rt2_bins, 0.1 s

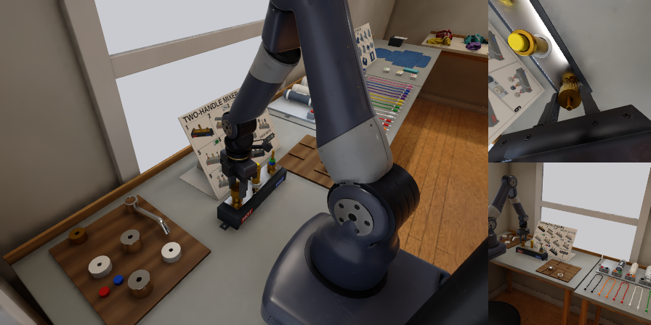R 397 -77 110, 0 0 -100, -96 27 0, 39. Base. Camera 56 388 655, 45 -65 -61, -81 -59 3

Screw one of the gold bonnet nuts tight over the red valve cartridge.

0 128 128 127 128 128 128 188 128 128 128
